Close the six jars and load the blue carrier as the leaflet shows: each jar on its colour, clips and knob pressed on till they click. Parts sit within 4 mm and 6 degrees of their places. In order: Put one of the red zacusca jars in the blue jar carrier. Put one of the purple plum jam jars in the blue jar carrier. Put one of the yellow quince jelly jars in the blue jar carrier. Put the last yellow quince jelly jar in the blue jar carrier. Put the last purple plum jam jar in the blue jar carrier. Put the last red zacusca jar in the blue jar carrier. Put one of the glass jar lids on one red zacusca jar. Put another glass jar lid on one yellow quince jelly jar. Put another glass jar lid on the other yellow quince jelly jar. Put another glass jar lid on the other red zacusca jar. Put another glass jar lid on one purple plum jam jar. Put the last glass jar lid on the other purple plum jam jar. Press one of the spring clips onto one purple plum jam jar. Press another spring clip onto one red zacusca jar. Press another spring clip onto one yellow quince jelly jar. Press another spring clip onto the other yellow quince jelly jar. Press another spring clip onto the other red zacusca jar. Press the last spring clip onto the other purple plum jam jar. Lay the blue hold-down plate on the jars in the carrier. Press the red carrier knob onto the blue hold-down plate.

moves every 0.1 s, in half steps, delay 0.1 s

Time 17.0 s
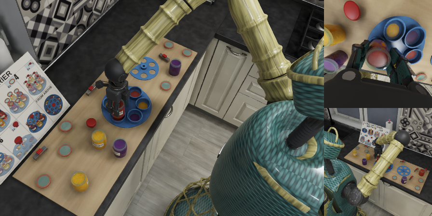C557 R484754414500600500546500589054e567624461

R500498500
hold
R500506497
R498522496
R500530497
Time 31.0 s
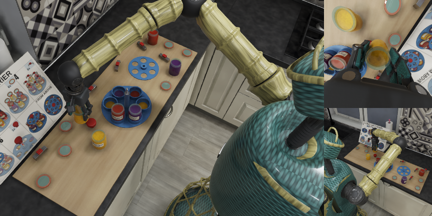C557 R449748404499600500405500532053e545653461

R567496579500476500500e570496572
R572498576501474498500e571498568
R575504570501470498500e572502563
R573510559500470497500e569506558
R554512541500474497500e549510542
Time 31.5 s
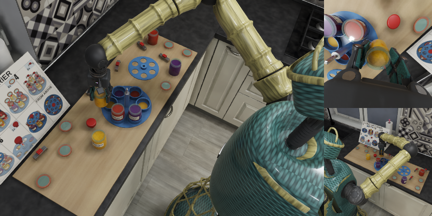C557 R468748424499600500400499507053e564652481

R534514522501482498500
R515510507501490498500
hold
R498498499500500500500
R500498500
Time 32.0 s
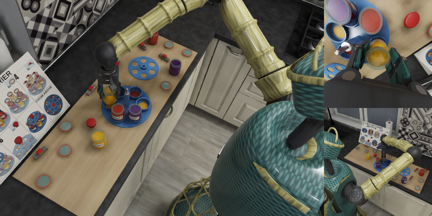C557 R474751429500600500400500495053e572654487

R500502500
R498520499
R500540497
R498542499e489522504
R500532500e493520505
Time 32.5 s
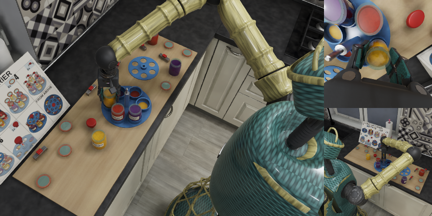C557 R474756429500600500400500495053e570656487

R500524500
R500522500
R498510499
R500502500
hold
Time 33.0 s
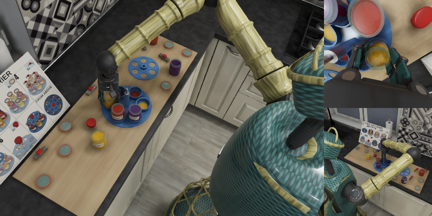C557 R474762429500600500400500495053e569659487

hold
R500502500500500500514
hold
hold
hold
R501484498
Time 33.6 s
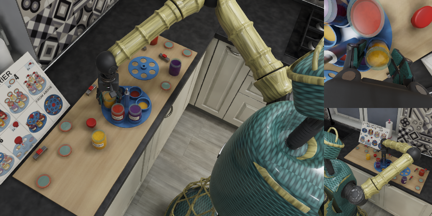C557 R474762429500600499400500495068e569659487

R501456498
R498436496e514474498
R493430492e511474496
R482442475500500500509e491476482
R464462446e463482463
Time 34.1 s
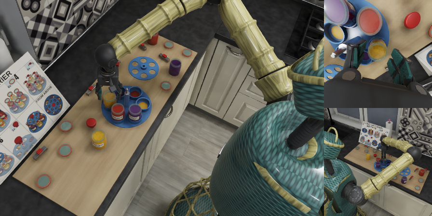C557 R474751428500600500400500495068e571654487

R454480420e442488448
R457492404e435494443
R469500398e440494444
R486506396e446494446
R499512396e453494450
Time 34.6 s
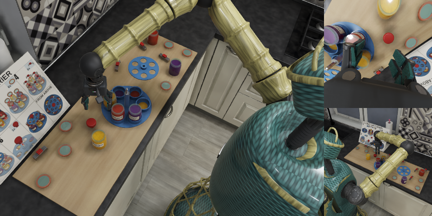C557 R464745408500600500400500495077e557651474

R511518396e459496452
R519522410e467496458
R521522432e475500470
R517518460
R508510483
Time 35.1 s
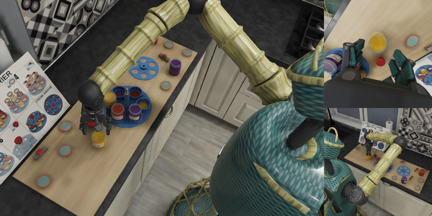C557 R466750384500600500400500495077e547650461

hold
hold
hold
R498518499
R498538499
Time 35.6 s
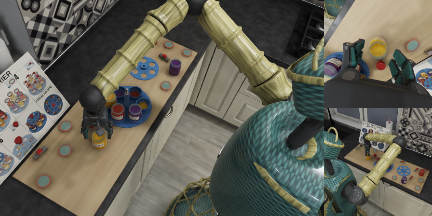C557 R468752381500600500400500495077e546650461

R500548500e487524500
R500544500e489522501
R500532500e492518501
R500520500e494512501
R501510498
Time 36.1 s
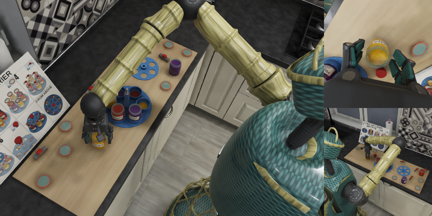C557 R467762381500600500400500495077e543655460

hold
R500500500
R500500500500502500460
R500500500500502500460
R500500500500500500460
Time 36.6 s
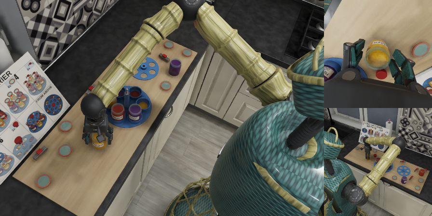C557 R468763381500600500400500496069e543656460

R500500500500500500460
R503496500500500500490
R510474503500500500490
R521448509500500500490
R539428521e546460529
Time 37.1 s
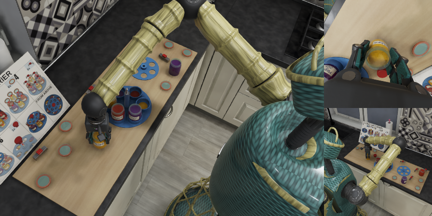C557 R468762381500600500400500496054e544654461

R557422531e561458542
R566426540e572456548
R571434546e576460549
R570440554e581468552
R571446559e586474553
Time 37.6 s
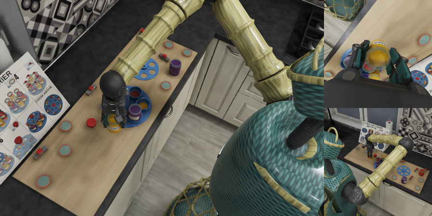C557 R485742391499600500400499496054e561643471

R569454568e590482554
R566462574e591490555
R561474580e591500555
R555486585e591506553
R548506590e582520551
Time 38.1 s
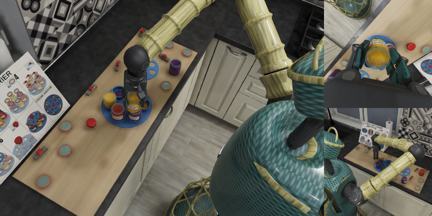C557 R502732411499600499400499496054e585638487

R541528587e572530548
R529556572e546538539
R520576555e522542530
R509574530e501536518
R504558511e491526508
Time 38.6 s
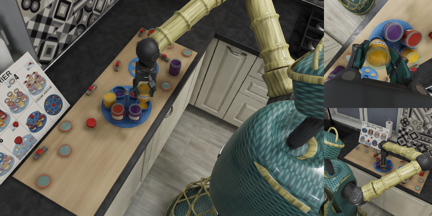C557 R511745430500600499400500496054e601647498

R502532501
hold
hold
hold
R501520498
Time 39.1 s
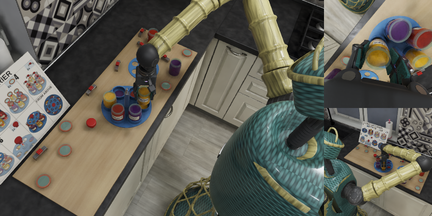C557 R511751431500600500400500496054e600651500

R501540498
R500544500
R500532500e489520504
R501524498
R501520498
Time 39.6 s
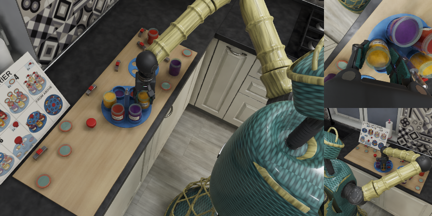C557 R511760431500600500400500496054e597654500

hold
R498502499
hold
hold
R500502500500498500513
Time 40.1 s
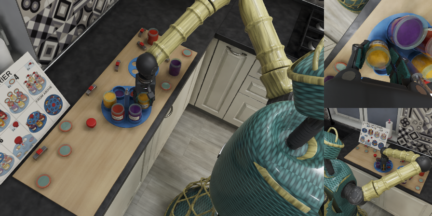C557 R511762430500600500400499496054e596655500

hold
hold
hold
hold
hold
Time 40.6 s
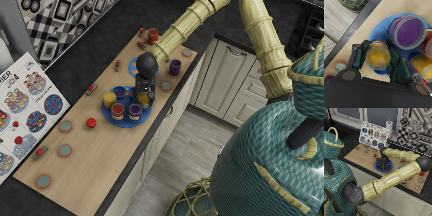C557 R511762431499600500400499495060e596656500

hold
hold
R501482498
R500454500
R500436500500502500500e522474498
R503436503500504500500e524480499
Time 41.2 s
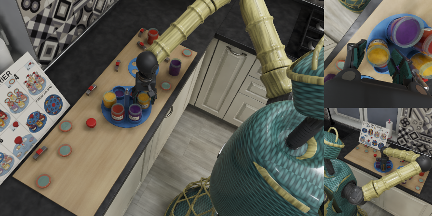C557 R511758431499600500400499495067e597653500

R512450514501512498509
R522466533500524497500
R537478556498532499500
R552488575500536500500e593510528
R561494587500534500500e604522530
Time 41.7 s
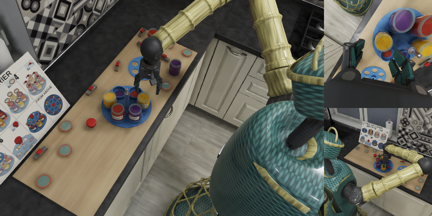C557 R516746438500600499401500511076e610649502

R563500591500532500500e607526527
R561502590501530498500e605530523
R563504591501530498500e601532517
R563508591501530498500e601536515
R563512591501530498500e595540510
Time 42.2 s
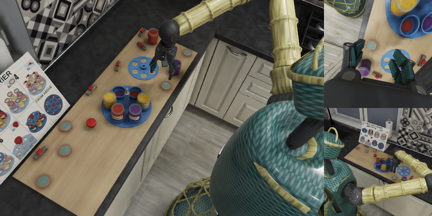C557 R532746462499600499408500540076e639656509

R559516586501532498500e592544507
R554518579501536498500e582544504
R544518563501532498500
R527518540501526498500
R512512520503518497500
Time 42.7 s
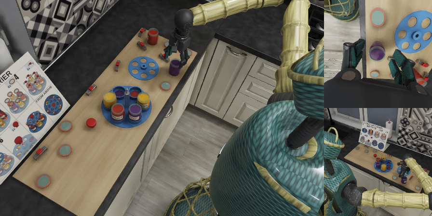C557 R547750484499600498425500566076e662668511

hold
R500500500
hold
hold
R498518496
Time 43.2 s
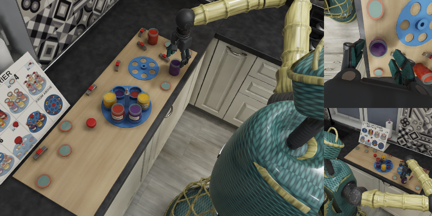C557 R549752486500600499430501572076e664669511

R497536495
R498546496
R498544499
R501534498500500503500e497514503
R500522500e500516503
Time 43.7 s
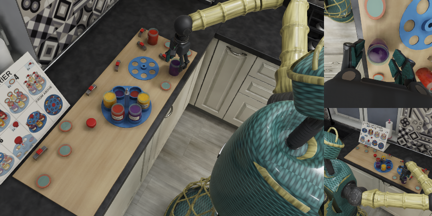C557 R549761486501600499430501571076e661670511

hold
R498502499
hold
R500498497500500500460
R501498498500500500460
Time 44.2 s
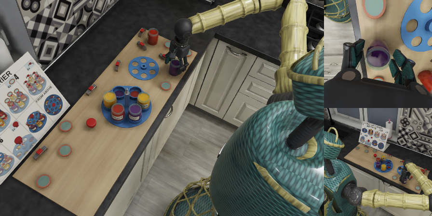C557 R549764486499600500430500571076e661672512

R500500500500500500460
R498500499501500498460
R500500497501500498490
R500500497500500500490
R492488494500502500490
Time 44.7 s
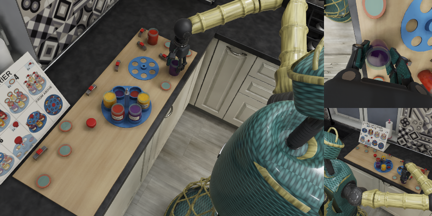C557 R549764486500600500430500571053e661671512

R477470484500504500500
R451454471500506500500
R430450456500506500500e424454495
R417456446500506500500e404452492
R413468445500508500500e396454489
